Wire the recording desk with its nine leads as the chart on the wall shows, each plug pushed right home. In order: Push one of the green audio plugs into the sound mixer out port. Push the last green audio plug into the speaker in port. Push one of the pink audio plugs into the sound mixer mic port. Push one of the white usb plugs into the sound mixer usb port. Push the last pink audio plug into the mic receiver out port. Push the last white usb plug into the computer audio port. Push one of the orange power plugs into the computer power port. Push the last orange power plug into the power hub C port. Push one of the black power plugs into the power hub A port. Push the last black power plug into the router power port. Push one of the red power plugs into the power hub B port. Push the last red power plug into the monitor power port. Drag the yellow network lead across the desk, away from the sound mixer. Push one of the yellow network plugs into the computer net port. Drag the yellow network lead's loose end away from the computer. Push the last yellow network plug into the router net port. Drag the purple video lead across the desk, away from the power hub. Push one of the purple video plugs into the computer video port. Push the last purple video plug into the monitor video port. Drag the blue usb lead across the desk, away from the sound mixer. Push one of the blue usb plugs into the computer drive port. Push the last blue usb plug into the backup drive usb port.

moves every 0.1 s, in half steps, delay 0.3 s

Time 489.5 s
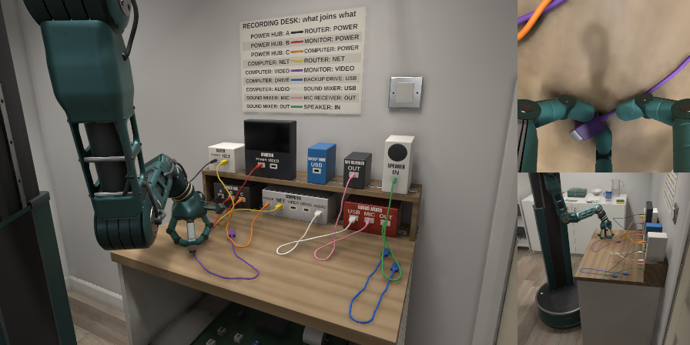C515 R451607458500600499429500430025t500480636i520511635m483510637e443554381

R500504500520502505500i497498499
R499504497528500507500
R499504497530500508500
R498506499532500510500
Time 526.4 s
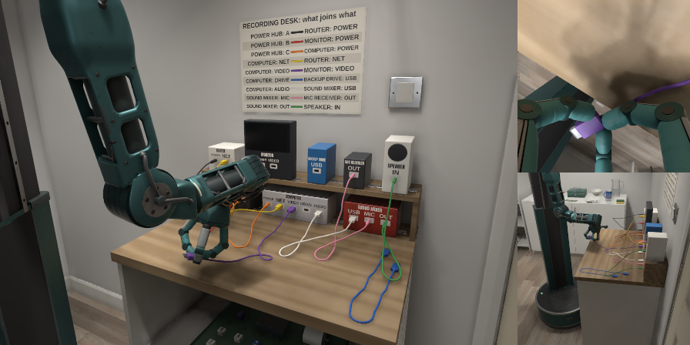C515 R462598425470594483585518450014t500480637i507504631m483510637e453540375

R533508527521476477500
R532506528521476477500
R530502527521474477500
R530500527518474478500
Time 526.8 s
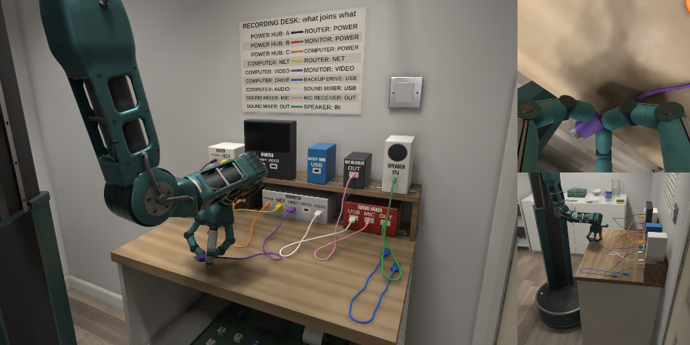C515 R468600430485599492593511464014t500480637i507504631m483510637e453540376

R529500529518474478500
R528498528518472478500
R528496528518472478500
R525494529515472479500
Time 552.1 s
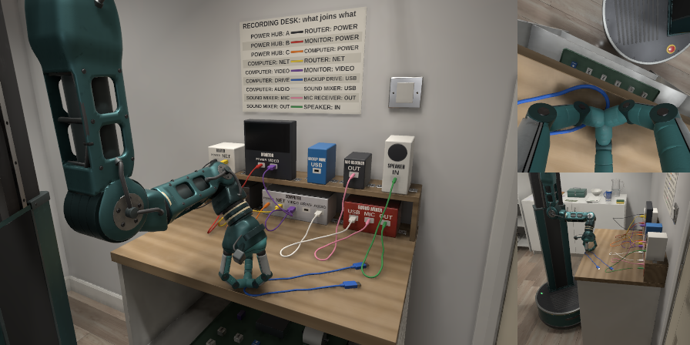C515 R487606413501600499419501559000t500494636i506503636m494503637e444541365

R490502506501502503500
hold
hold
hold
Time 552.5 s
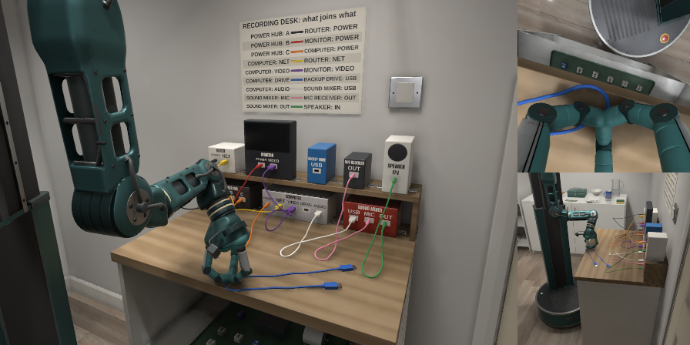C515 R481606417501600499425502566000t500494636i506503636m494503637e445541367

Rt500511491i486492487m514492486
Rt500500496i497498494m503498493
Rt500489500i508505499m492505499
R502502501t500486501i511507501m488507500
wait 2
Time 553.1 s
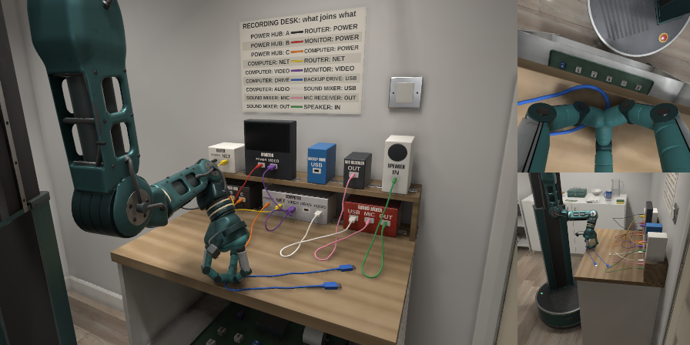C515 R480607417501600499425501566000t500494636i506504636m494504636e445541367

Rm498501501
hold
R500492500
R500482500
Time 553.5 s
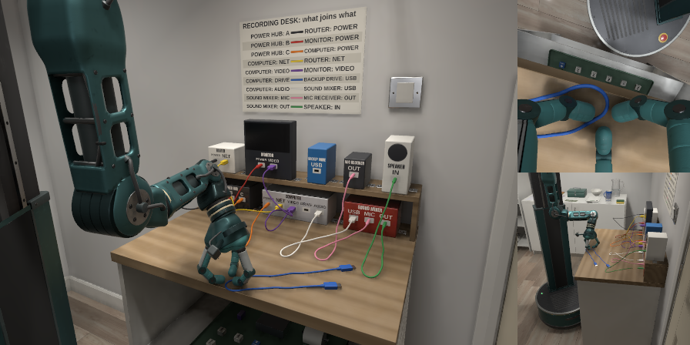C515 R481607417500600499424501566023t500480637i517510637m483510636e445541367

R500470500
R500462500
R500448500505500496500
R498436499512500491500
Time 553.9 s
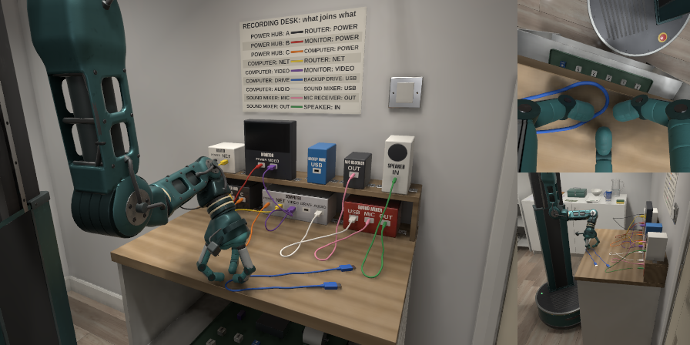C515 R481604417500600500424501566024t500479637i517510637m482510637e445541367

R498448499512500491500
R498474499508500495500
hold
hold
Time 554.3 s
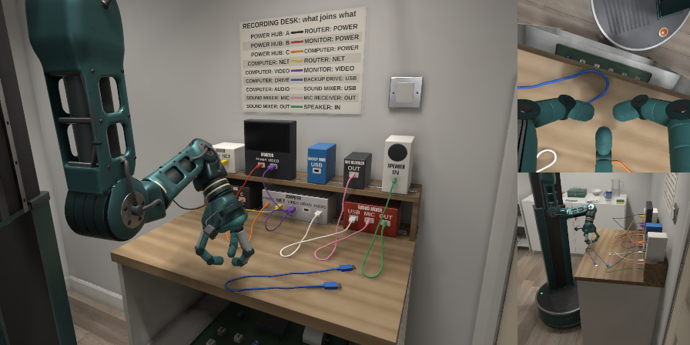C515 R481593417504600505425500566024t500479637i517510637m482510637e444541364

hold
hold
R542496500499504502500t500497500i503502500m498501500
R586494500498508503500m497502500
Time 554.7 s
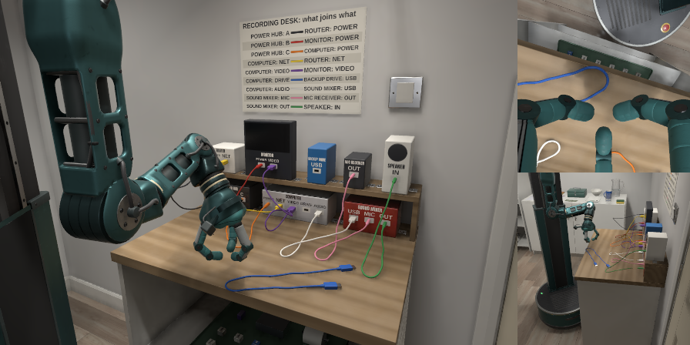C515 R481592417506600507425500566024t500479637i517510637m482510637e444541362

R612492499496512502500
R612494499496510502500
R609492500495510501500
R607492501495510501500
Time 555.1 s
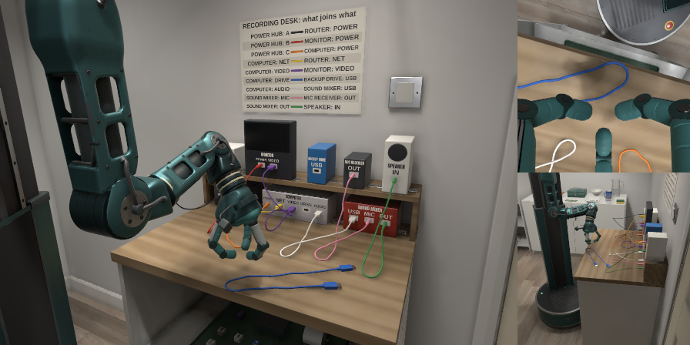C515 R491591417504600506427499568029t500477636i520511637m480511637e445541366

R606494505495510501500
R607498512497510501500
R605504527497510501500
R599508541497508501500
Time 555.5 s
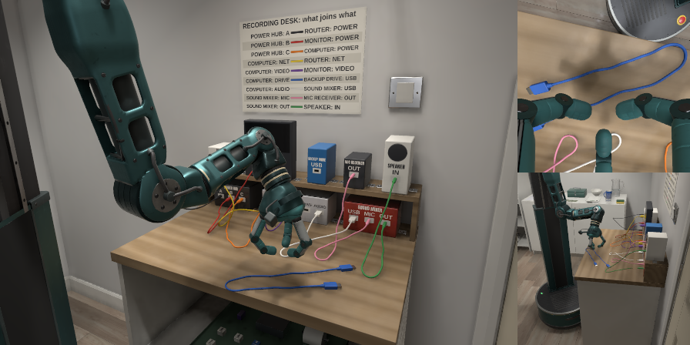C515 R516589417502600502433500574030t500477637i520512637m479512637e459539381

R593510551497506501500
R583512552498506499500
R554508534
hold
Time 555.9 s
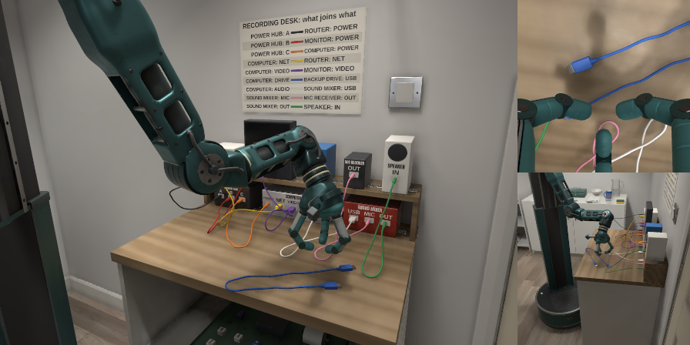C515 R535591423500600500437500577031t500477637i520512637m479512637e472533390

R502500501
hold
R498500499500500500500
hold
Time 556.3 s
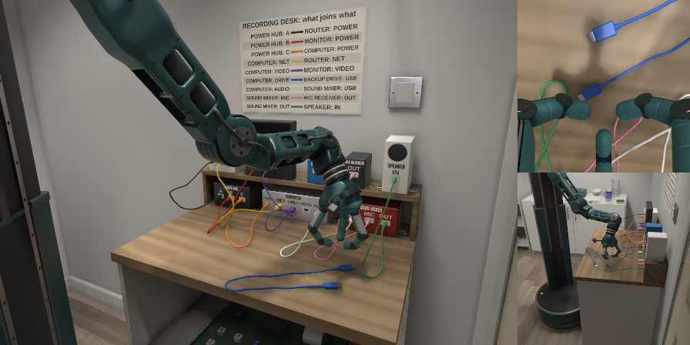C515 R544592429500600499438501579031t500477637i520512637m479512637e484523400

R500500500
Re500510500
Re498518499
Re497528498
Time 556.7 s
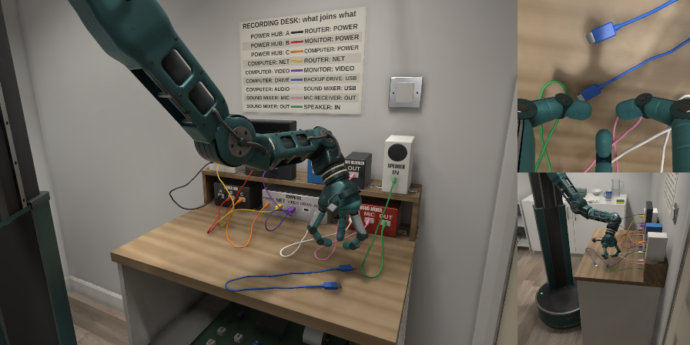C515 R544592429500600499438501579031t500477637i520512637m479512637e484523400

Re498532499
Re498536499
R502498501e500540500
Re500542500
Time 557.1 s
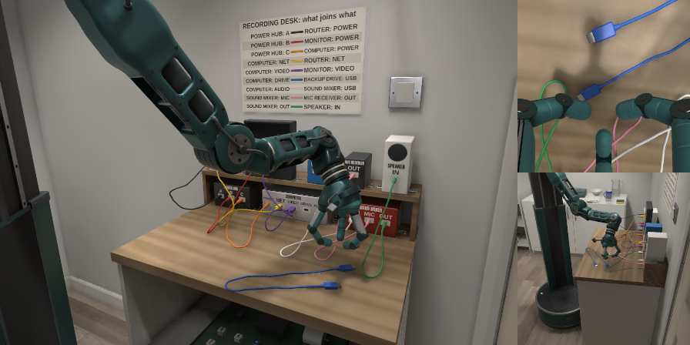C515 R544592429500600499438501579031t500477637i520512637m479512637e483528399

Re502542501
Re502540501
Re503540502
Re504540505
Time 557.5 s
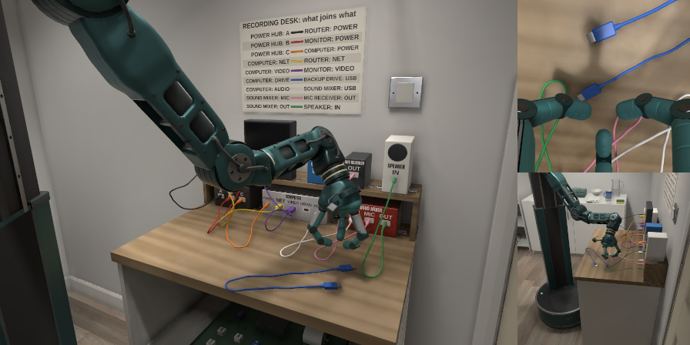C515 R544592429500600499438501579031t500477637i520512637m479512637e483537399

Re504538505
R500500500e504532505
R500502500e504526505
Re503520502
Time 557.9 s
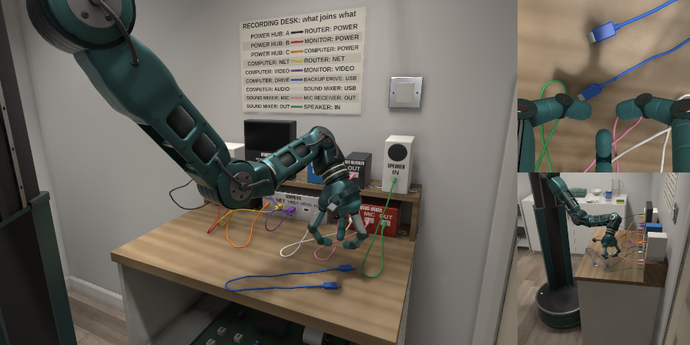C515 R544592429501600500438501579031t500477637i520512637m479512637e484545400

hold
Re502508501
hold
hold
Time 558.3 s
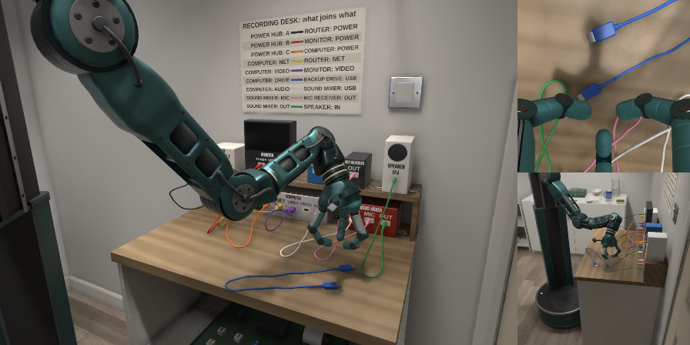C515 R544592429500600500438501579031t500477637i520512637m479512637e484549400

hold
hold
R502526489
R504550481
R504560481
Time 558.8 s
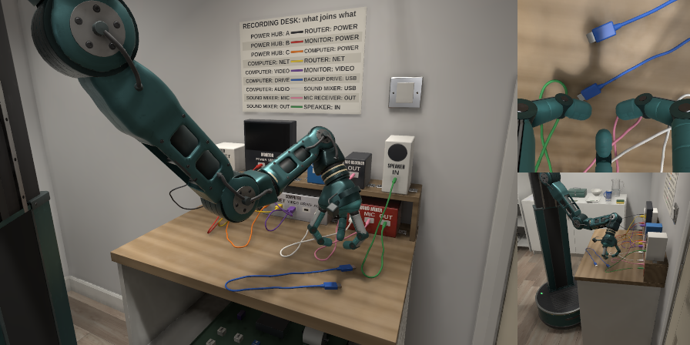C515 R544592429500600499438501579031t500477637i520512637m479512637e485550401

R503550490502500501500
R500538496
R499528497
R500518500
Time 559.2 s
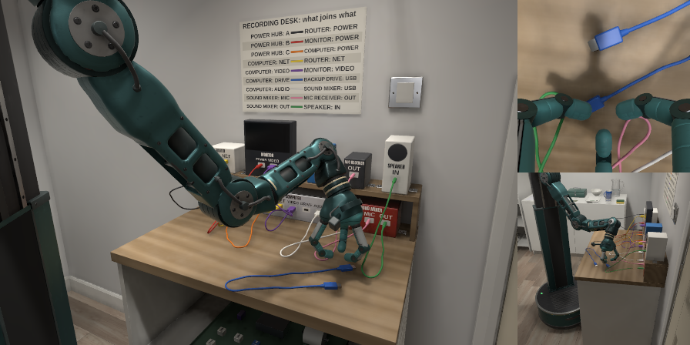C515 R545601426500600499438500579031t500477637i520512637m479512637e484552398

R500512500
R500506500
hold
hold
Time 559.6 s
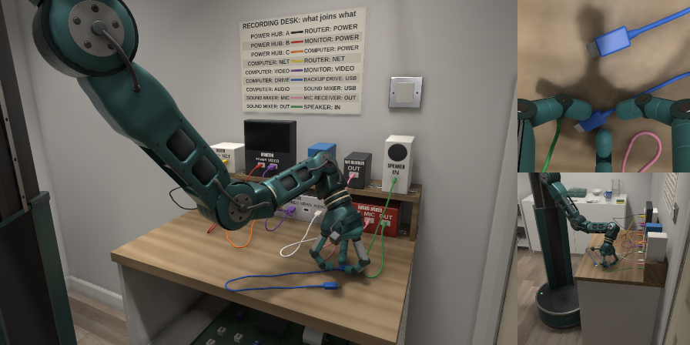C515 R545606426500600500438500579030t500477637i520512637m479512637e483552397

Rt500506500i496498501m505497500
hold
Rt500505500m505497500
Rt500504500i496498500m505497500
Rt500499500i496497500m501500500
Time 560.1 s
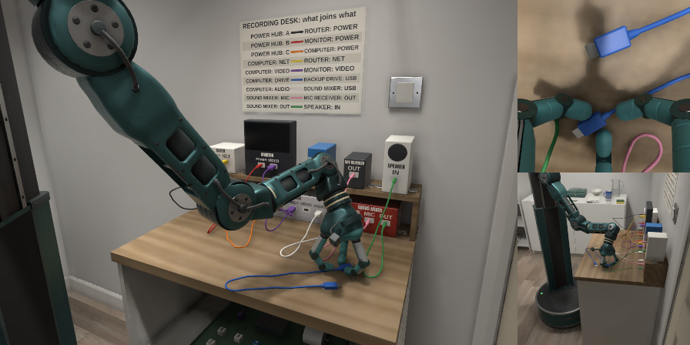C515 R544607426500600500438500579028t500478637i520511636m480511637e483552397

Rt500501498i496498498m504498497
Rt500505497i493496496m508496495
Rt500508495i491495494m510494493
R502504501501500491500
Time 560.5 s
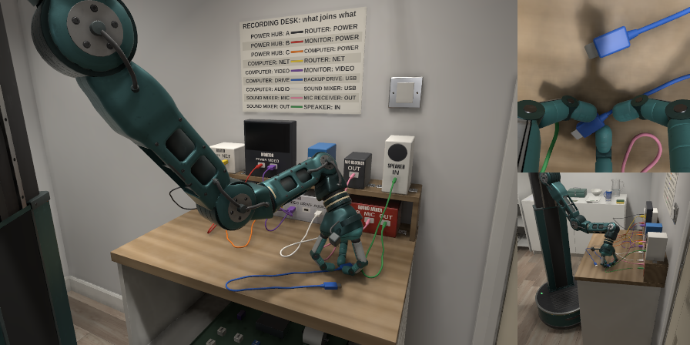C515 R544606426500600500438500579021t500482637i517510637m484509638e483552397

R500504500503500476500i496498498
R498504499504498465500
R497504498505500461500t500508496
R498502499504500470500
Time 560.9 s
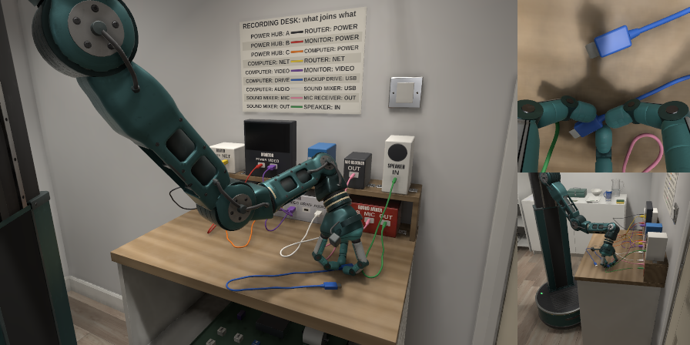C515 R545607426502600500439501579014t500482636i509505631m485509637e482553397

R500502500503500483500
R502496501t500508495i500500501m511493493
R502486501
R502470501
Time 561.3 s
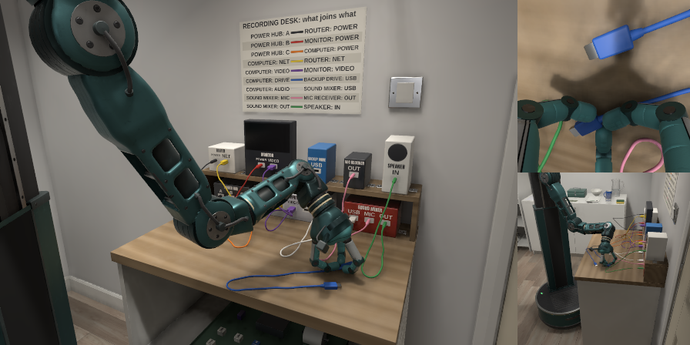C515 R545606426526596504440513579013t500482637i507504631m485509637e472560392

R500454500
R498458499
R498478499
hold
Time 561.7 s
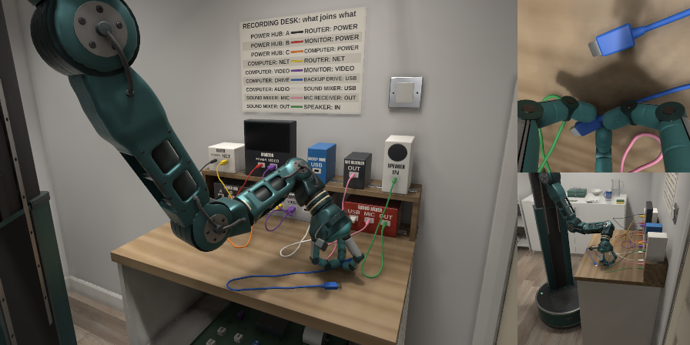C515 R545602426527596504440514579013t500482637i507504631m485509637e472559392

hold
hold
hold
R479474497500486500500
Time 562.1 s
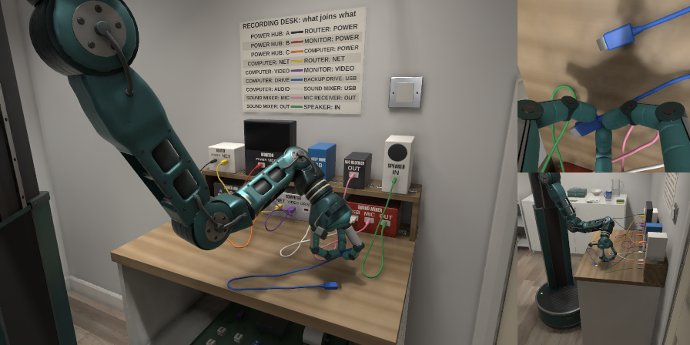C515 R545598426527596504440514579013t500482637i507504631m485509637e473559392

R457452493500474500500
R444442497501468498500
R442448503501468498500
R447456519500468500500
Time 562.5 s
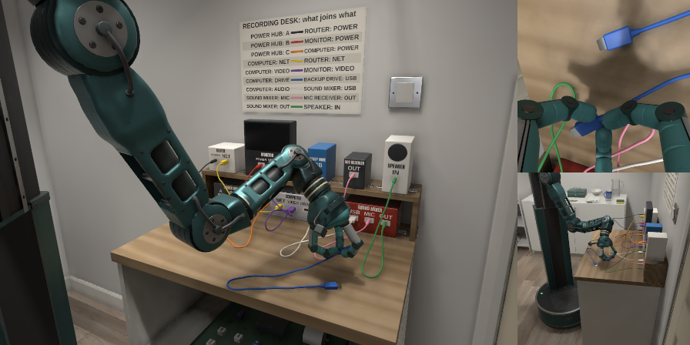C515 R543595425527596505436514575013t500482637i507504631m485509637e472560392

R452468537500468500500
R457476553500468500500
R456484562500468500500
R457484568502468501500
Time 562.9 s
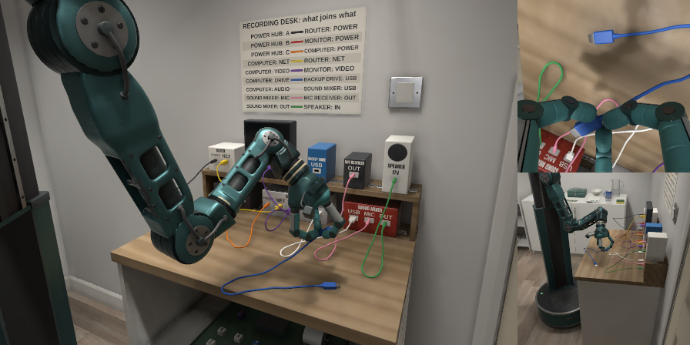C515 R530584429526596513419514557013t500482637i507504631m485509637e464563388

R458486570502468501500
R464488572503468499500
R473492572503468499500
R490500580501468498500
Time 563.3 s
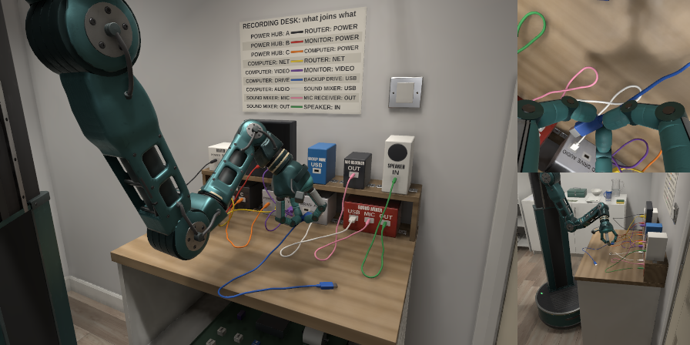C515 R522581441523596518409514539013t500482637i507504631m485509637e462563390

R506508592500470500500
R522516597502472501500
R533518594503476499500
R535518579503480499500
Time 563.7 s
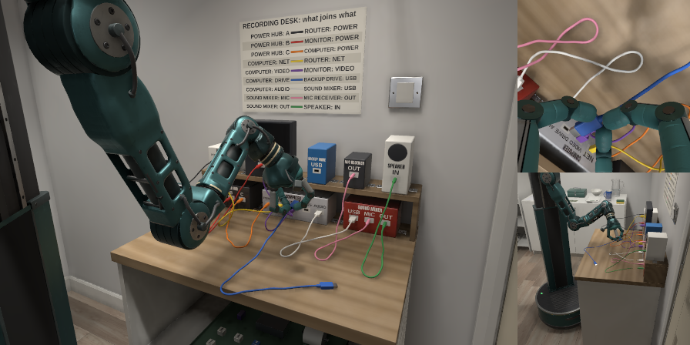C515 R518580457519595523403515518013t500482637i507504631m485509637e462561396

R530514567503484499500
R527508556503490499500
R524504549
R522500541
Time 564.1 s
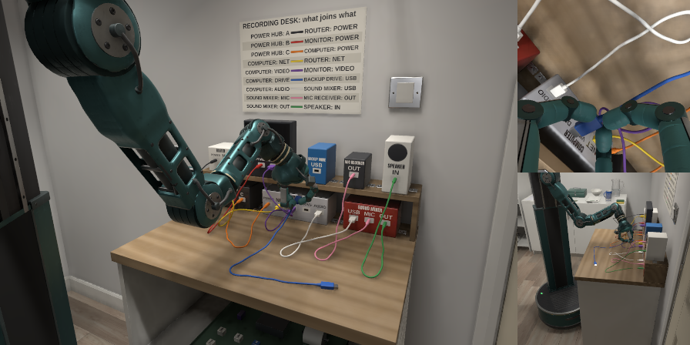C515 R524584477514595526401515501013t500482637i507504631m485509637e468554407

R518500532
R515500525
R513500522
R508498514
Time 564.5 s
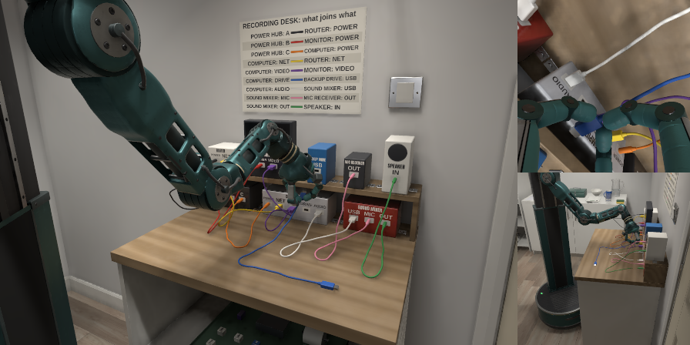C515 R529584485514595527401515499013t500482637i507504631m485509637e472548414

hold
hold
hold
R499494497
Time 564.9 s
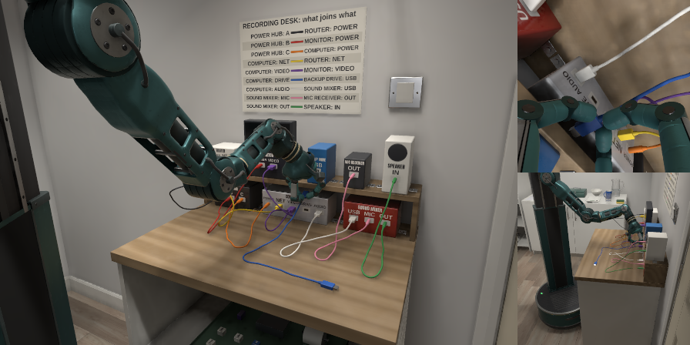C515 R530585488514595527401515499013t500482637i507504631m485509637e473546416

R501486498
R500484500
R500484500
R498484499
R498482499
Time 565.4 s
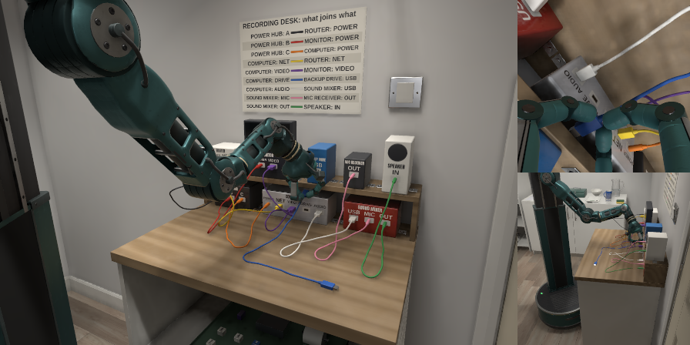C515 R531583488514595527401515499013t500482637i507504631m485509637e473545416

hold
R500494500
hold
Rt500509495i499499501m512493492
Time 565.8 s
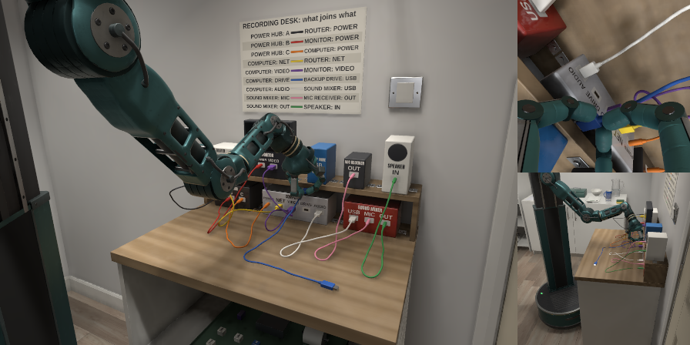C515 R530580488514595527401515499012t500482637i507504631m485509638e473545417

R499500497
R496504491
R491510483
R486512473
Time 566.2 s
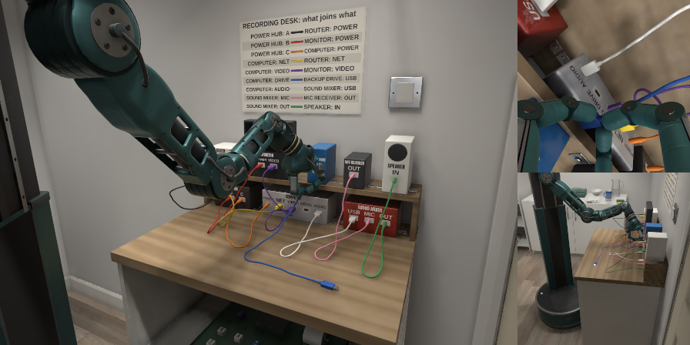C515 R530580488514595527401515499012t500482638i507504631m485509638e473545417

R483514469t500510494i499499499m513493491
R485532475496500502500
R490552485491500504500
R494560494490498506500
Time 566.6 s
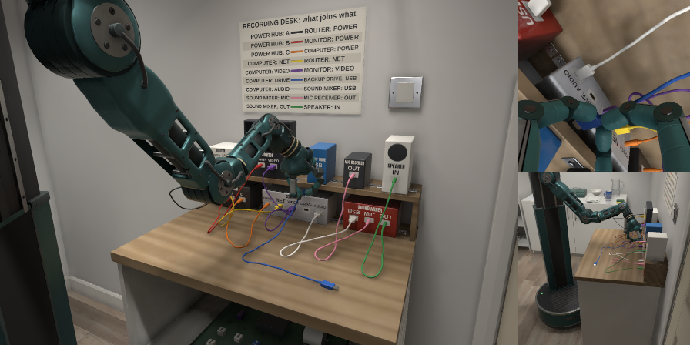C515 R528581484514595527401515499011t500482638i506503632m485509638e471549413

R499556502492498505500
R506546510496500502500
R507536516
R506520513
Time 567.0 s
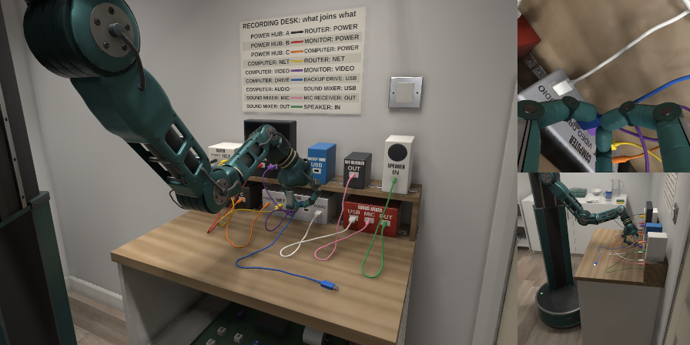C515 R526590481512597523401513498011t500482638i505503631m485509638e470550411

hold
hold
hold
R501498505499500497500
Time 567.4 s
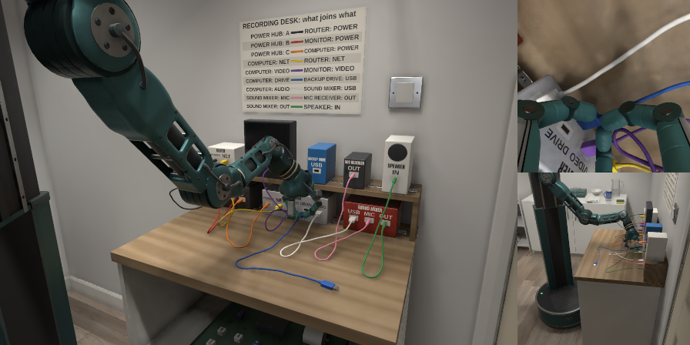C515 R528598484511597521401512498011t500482638i505503631m485509638e472548414

R503496511
R505494515499502497500
R506494513498502496500
R506498510
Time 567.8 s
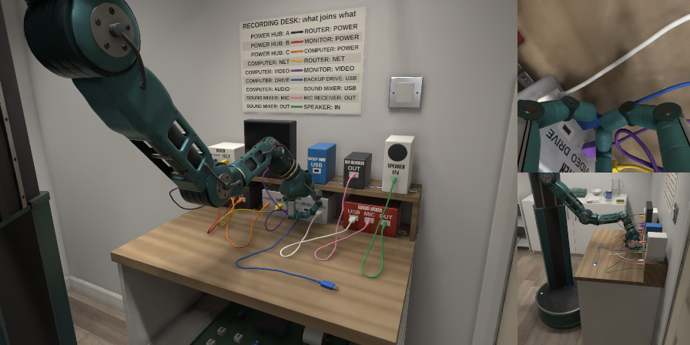C515 R528598485512597521401513498011t500482638i505503631m485509638e472547415

R505498508
R504500505
R504500505
hold
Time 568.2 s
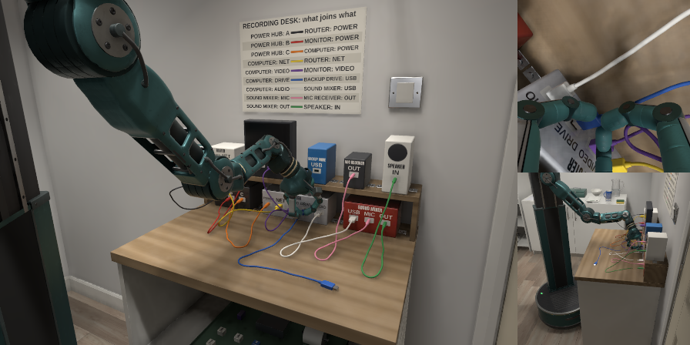C515 R529597487514597520401514498011t500482638i505503631m485509638e472545417

R502498504
hold
hold
R501498503505500499500
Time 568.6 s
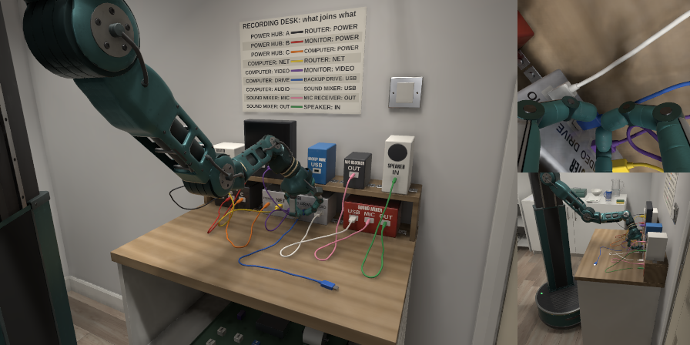C515 R529597487514597520401514498011t500482638i505503631m485509638e473544418

R501498505507500497500
R502498504507500497500
hold
hold
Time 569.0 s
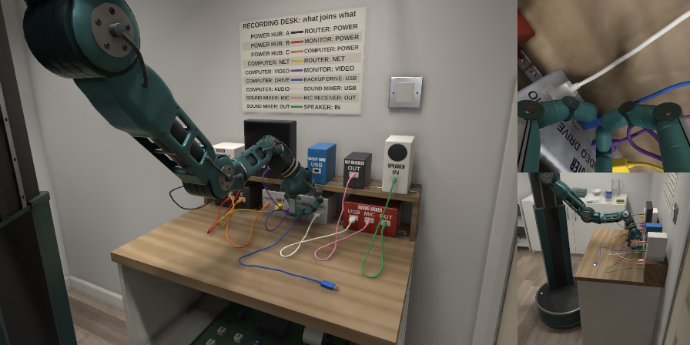C515 R529597488514597521401515499011t500482638i505503631m485509638e473545417

hold
Rt500516489i493496495m520489484
Rt500522483i486492487m528484474
Rt500525479i484491483m531482468
Rt500526479i489494490m532482467
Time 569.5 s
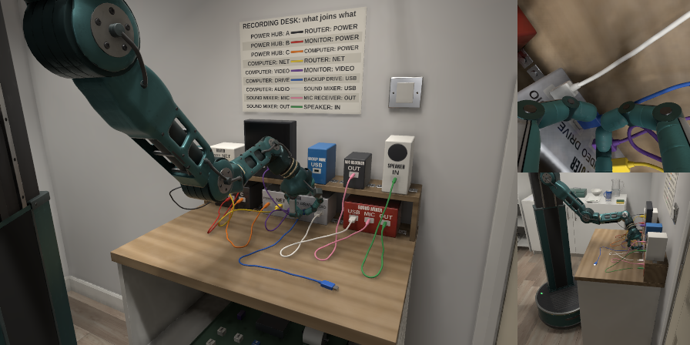C515 R529597488515596523401516499011t500482638i505503631m485509638e472546416

Rt500526478i497498500
Ri501501506
R501500505
R502500508i500500502
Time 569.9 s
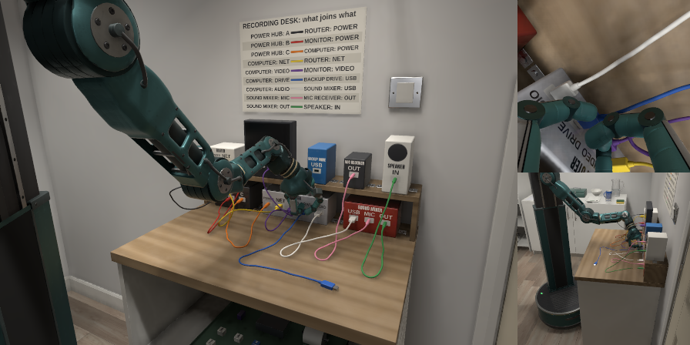C515 R529597488515596523401516499014t500483639i489494616m485509639e472546416

R503498511i499499498
R503498514
R505498515
hold
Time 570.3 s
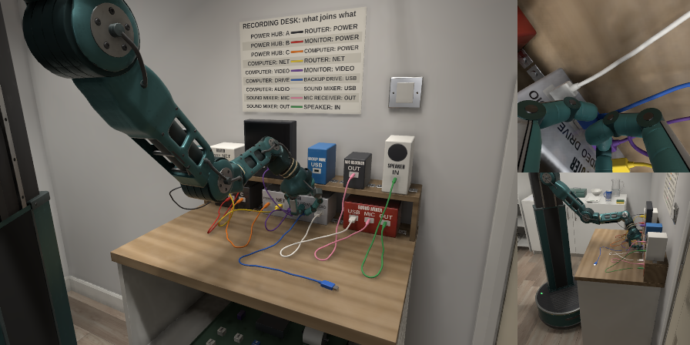C515 R529597488515596523401516499013t500483639i491495622m485509639e472546417

Ri500500501
hold
hold
R505496515
